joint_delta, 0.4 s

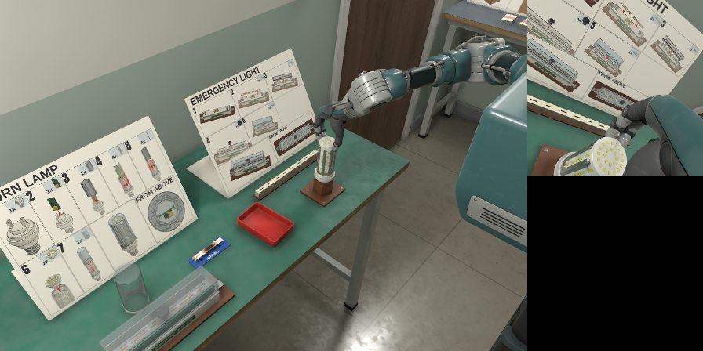R joints 64 47 -81 121 32 -88 88, 503 -118 180, 0 -1 -100, 97 -26 0, 38, tips 15 19 124, 24 72 125, 6 72 125, -10 43 56, -22 42 51. Torso joints 790. Base. Camera -30 674 874, 53 -54 -66, -72 -70 0

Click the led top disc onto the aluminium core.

R504502505507509490498485t502520496i499490498m500491498r500500500l500500500 B500500500
